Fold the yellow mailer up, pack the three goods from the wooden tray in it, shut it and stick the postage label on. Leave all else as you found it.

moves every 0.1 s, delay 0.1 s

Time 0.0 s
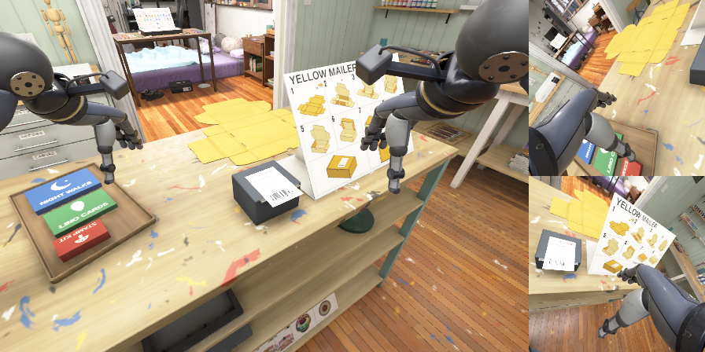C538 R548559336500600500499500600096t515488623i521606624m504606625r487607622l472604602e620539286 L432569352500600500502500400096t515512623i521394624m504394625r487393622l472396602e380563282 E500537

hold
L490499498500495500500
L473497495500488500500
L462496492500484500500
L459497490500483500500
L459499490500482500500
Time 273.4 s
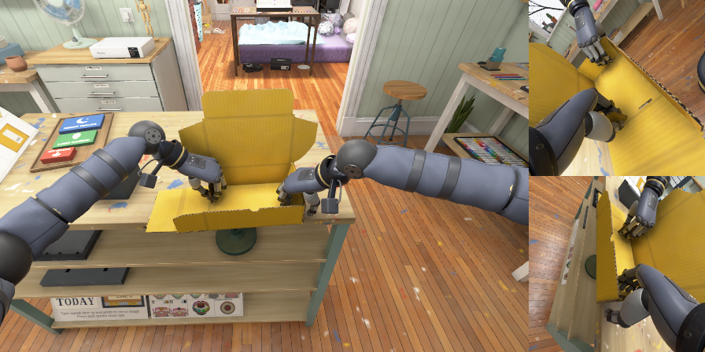C542 R522622355508599512409503541049t515515624i521578625m504578625r488580622l475581610e609565302 L465624366501599512400502495000t516458622i521447626m504448624r488449621l473450609e401587296 E499542

R504502509497491502500i500497500m500497500r500497500l496498499
R504503509497491501500t500505500i500496500m500496500r500502500l498500501
R503503509497490501500t500504500i500495500m500495500l500500502
R501503508496490500500t500504500m500496500l500500502
R500503507496490500500t500504500i500495500m500501500
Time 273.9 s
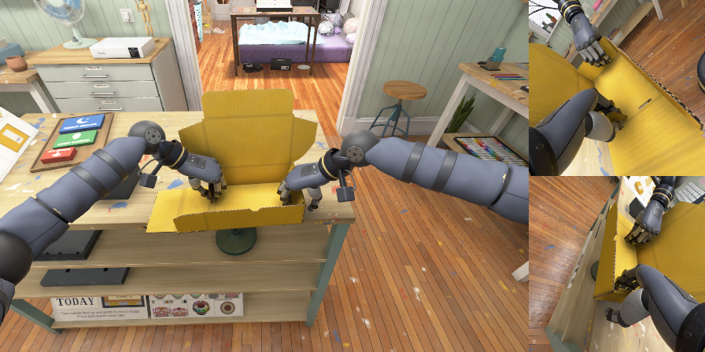C542 R523622357504600508403502522039t515519624i521573625m504573625r488578622l473578608e607567303 L464624366501599511400502494000t516458622i521447625m504448624r488449621l473450609e400587296 E499542

R500502507496490500500t500504500m500501500
R500502507496490499500t500504500i500495500
R499502507496489499500t500504500i500499500
R499502506496490499500t500504500
R498502505497493498500t500504500i500500499
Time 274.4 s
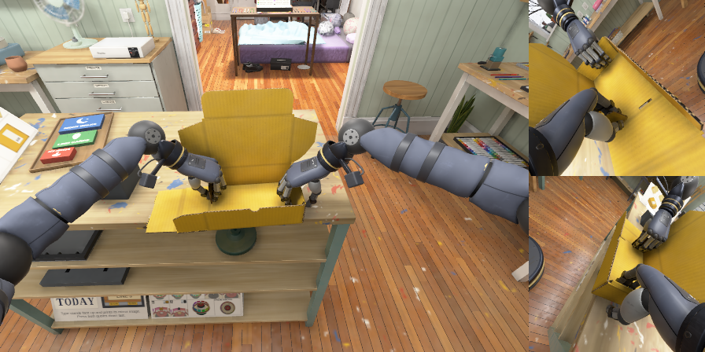C542 R523622359503600502400503503033t515525624i521570626m504574625r488578622l473578609e602569307 L464624366501599511400502494000t516458622i521447625m504448624r488449621l473450609e400587296 E499542

R496502505499498497500t500503500
R495502504500500496500t500503500
R496502504500500496500t500503500i499500500
R496502504500500496500t500503500i500501500
R495502504499500496500
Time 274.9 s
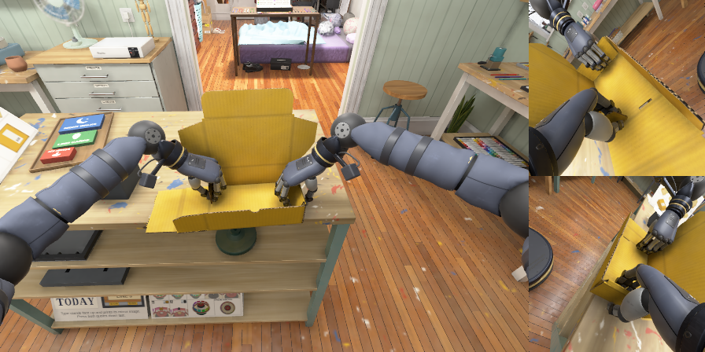C542 R522622360508600501400508497028t515530624i521571625m504574625r488578622l473578609e598568309 L464624366501599511400502494000t516458622i521447625m504448624r488449621l473450609e400587296 E499542

R496502503t499502500
R498502503500500499500t499502500
Rt500504499i500497500m500498500r500499500
Rt502521492i499488497m500493498r500497499l500499500
Rt505535482i499479494m500489497r500494499l500498500
